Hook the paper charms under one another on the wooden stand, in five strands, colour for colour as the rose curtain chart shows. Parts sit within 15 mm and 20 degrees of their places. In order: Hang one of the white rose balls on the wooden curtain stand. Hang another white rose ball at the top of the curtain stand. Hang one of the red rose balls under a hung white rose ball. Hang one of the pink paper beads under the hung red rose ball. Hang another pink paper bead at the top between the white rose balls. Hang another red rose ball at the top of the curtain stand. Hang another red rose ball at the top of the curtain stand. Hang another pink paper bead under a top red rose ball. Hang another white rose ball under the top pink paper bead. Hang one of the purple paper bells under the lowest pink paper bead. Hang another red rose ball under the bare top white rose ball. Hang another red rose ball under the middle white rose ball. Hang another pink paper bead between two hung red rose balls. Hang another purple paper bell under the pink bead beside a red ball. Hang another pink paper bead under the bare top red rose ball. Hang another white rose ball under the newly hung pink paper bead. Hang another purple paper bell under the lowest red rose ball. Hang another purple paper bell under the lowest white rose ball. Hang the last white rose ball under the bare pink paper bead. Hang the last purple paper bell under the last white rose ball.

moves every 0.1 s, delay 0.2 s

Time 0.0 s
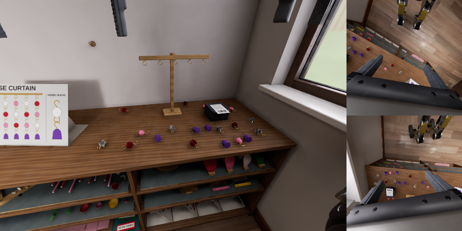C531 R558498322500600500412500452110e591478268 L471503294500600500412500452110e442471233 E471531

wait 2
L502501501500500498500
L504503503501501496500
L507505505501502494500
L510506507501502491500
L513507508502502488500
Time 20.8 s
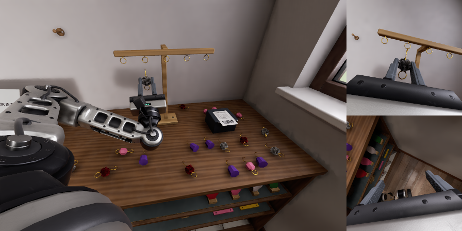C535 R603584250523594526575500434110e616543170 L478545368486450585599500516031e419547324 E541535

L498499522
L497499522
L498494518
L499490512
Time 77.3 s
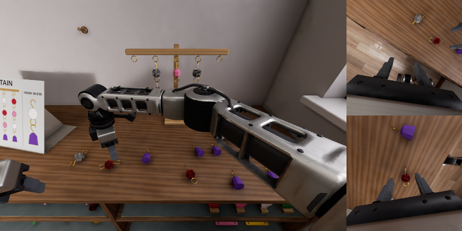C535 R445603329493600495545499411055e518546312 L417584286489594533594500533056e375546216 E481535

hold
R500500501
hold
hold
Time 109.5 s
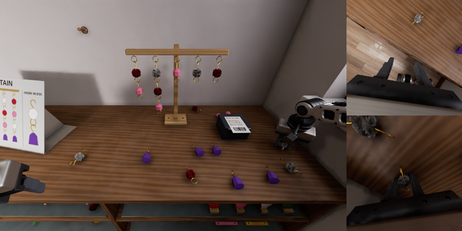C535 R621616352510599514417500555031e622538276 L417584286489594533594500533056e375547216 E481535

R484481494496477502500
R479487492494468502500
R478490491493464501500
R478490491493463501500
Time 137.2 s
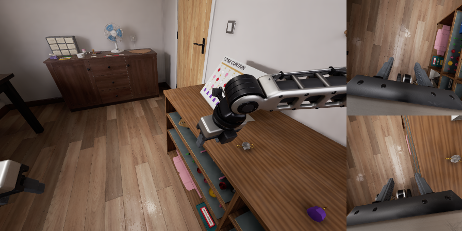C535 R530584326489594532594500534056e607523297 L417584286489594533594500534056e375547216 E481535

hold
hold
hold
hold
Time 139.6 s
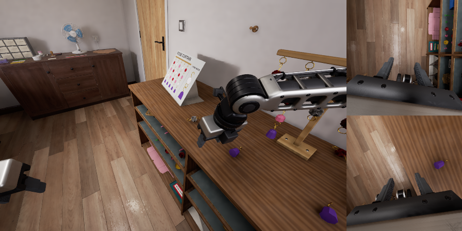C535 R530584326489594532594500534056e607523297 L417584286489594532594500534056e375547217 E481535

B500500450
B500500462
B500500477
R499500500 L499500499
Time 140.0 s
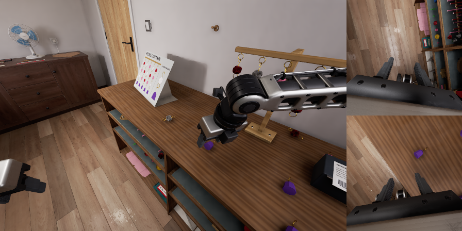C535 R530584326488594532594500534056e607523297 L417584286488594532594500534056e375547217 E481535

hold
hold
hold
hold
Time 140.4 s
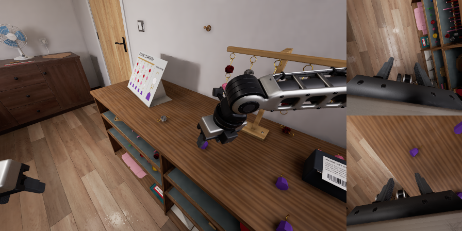C535 R530584326489594532594500534056e607523297 L417584286489594533594500534056e375547216 E481535

E496500
E476499
E447498
E419497
E407496
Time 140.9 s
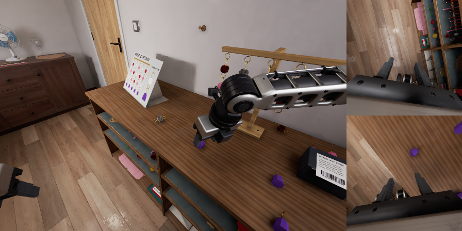C535 R525584328487594532592500539056e603523303 L414584281487594532592500539056e376547209 E477535

E416497
E444498
hold
hold
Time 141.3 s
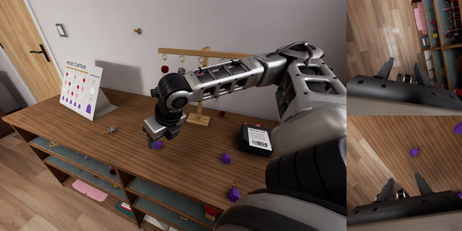C534 R484584328476594524570500571056e566524336 L399584243476594524570500572056e392547162 E455534

hold
hold
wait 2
R507499498498506498500
R515499495494513495500
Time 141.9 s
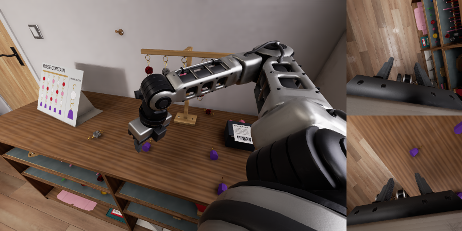C534 R480584328475594523567500574056e561524338 L399584239475594523567500574056e395547158 E453534

R524498491490520492500
R531497488487526491500
R535496486484530491500
R536496485482532492500
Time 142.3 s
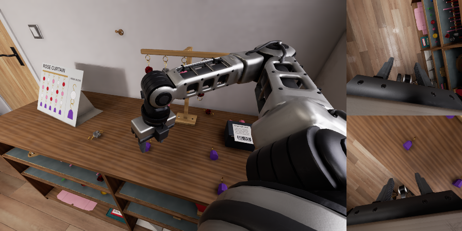C534 R488584325488598517583500556056e564524337 L399584239475594523567500574056e395547158 E453534

R535496484481532494500
R534495484480532496500
R533495484480532499500
R532495484480533502500
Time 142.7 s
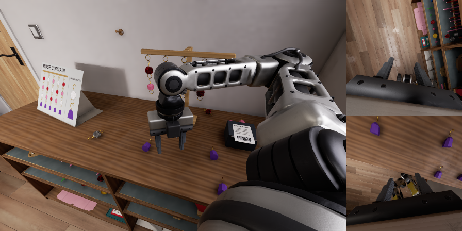C534 R503582318500600492599501511056e577531332 L399584239475594523567500574056e395547158 E453534

R531495487481533504500e544540457
R529496493482532506500e539544450
R527498503485533508500e532542445
R526501515488535507500e525535445
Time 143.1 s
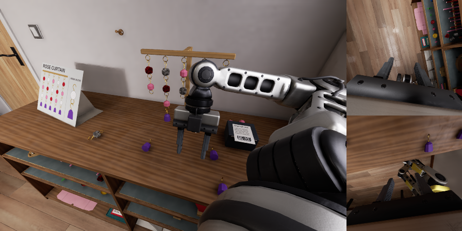C534 R516580312488594468594501466056e592543319 L399584239475594523567500574056e395547158 E453534

R524505529491535507500e515525454
R523509543494535506500e508518466
R520512553498533503500e503510482
R517514560500531501500e500503497
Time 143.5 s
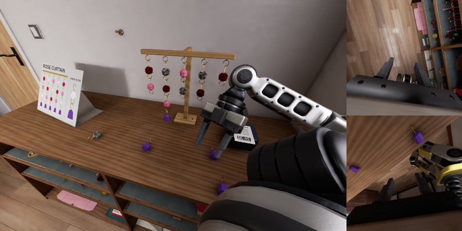C534 R529580321454583467559500419056e604560292 L398584239475594524567500574056e395547158 E453534

R514515563501528499500e498497509
R513516564501526497500e496494517
R513515564501525497500e494494520
R513515565501525498500
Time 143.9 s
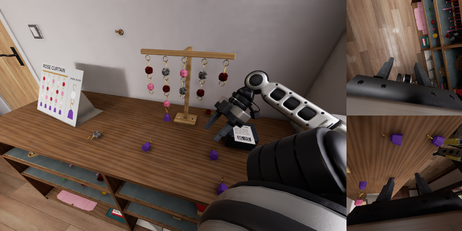C534 R536587347443582490516499401056e603560294 L399584239475594523567500574056e395547158 E453534

R513515565501525497500
R513515564501525497500
R513515564501526497500e487487528
R514515564501526497500
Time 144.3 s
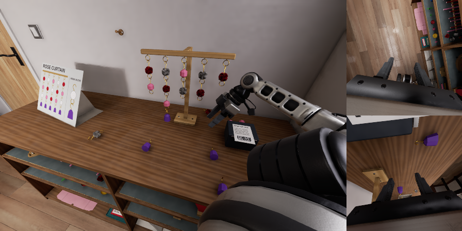C534 R542594375446584511478498402056e600555305 L399584239475594523567500574056e395547158 E453534

R514514564500525497500
R515514563500525498500e474461540
R514512559500523498500
R512511551500520497500
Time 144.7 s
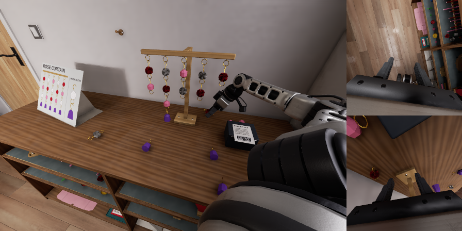C534 R549601403457585529442498418056e591543320 L399584239475594523567500574056e395547158 E453534

R508506539501515498500e464489527 Le500500499
R503505525501510498500e475500518
R500504512e486502510
R498500505
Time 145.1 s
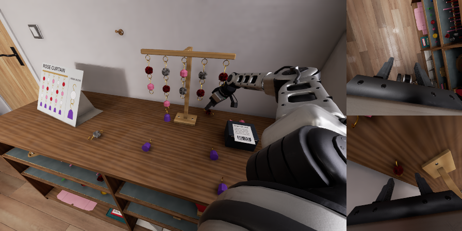C534 R555604421467586538423499436056e578536331 L399584239475594523567500574056e395547158 E453534

R499500501501500500500
hold
hold
hold
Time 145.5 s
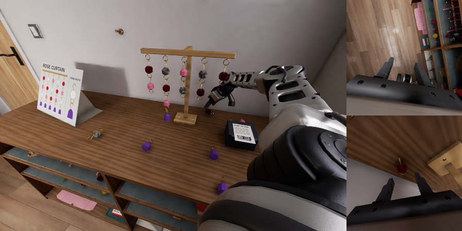C534 R555605424469587540421500439056e575536333 L399584239475594523567500574056e394547158 E453534

hold
R503506499500504500500
R505513498500507500500
R504518500500505500500
R500520503500503500500e491511505 Le501500500
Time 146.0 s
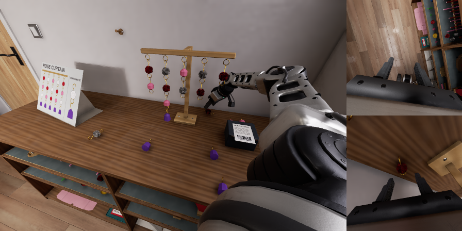C534 R555607424471586541418500442056e576537333 L399584239475594523567500574056e394547158 E453534

R497519504e490513504
R499518503
R499510502
hold
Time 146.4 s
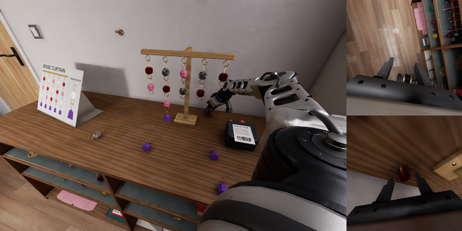C534 R555615424473586542416500446056e573541334 L398585239475594523567500574056e395548158 E453534

hold
hold
hold
R500500500500500500472
hold
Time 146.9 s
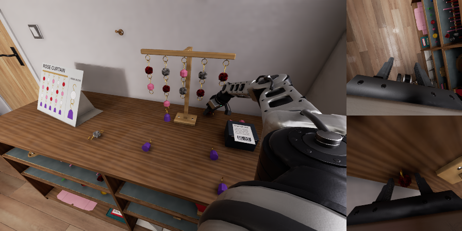C534 R555617425473586542416500446056e571542335 L399584239475594523567500574056e395548158 E453534

hold
hold
R500492500
R500478499
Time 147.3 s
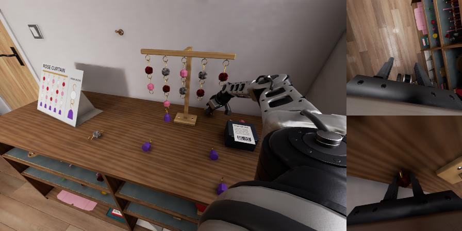C534 R555617425473586542416500446031e571542335 L399584239475594523567500574056e395548158 E453534

R499473491
R495477477501499501500
R492482467502498502500
R490486458503498503500
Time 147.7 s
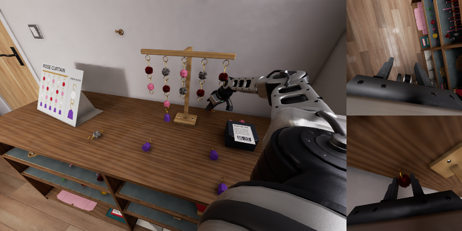C534 R554607420472586543416500445031e581538329 L399584239475594523567500574056e395548158 E453534

R488491450504497503500
R487493444504497503500
R486493439504497503500e531505453
R485493437504497503500
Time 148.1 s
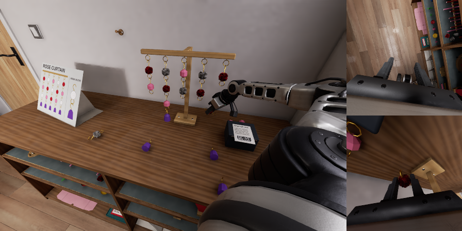C534 R549602399467582547418500442031e599540311 L399584239475594523567500574056e395548158 E453534

R485494437503497504500
R484494437502494503500
R482493437500491501500e512497460
R479493442495485496500e507495476
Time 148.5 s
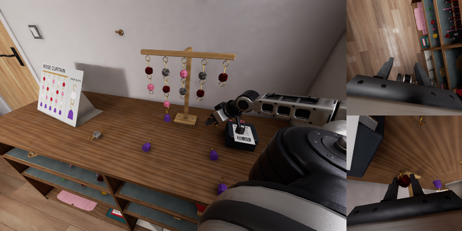C534 R543599371461577550422500438031e609540290 L399585239475594523567500574056e395548158 E453534

R477494451490476490500
R478495467487471484500
R482497485486469479500
R486497499488469477500
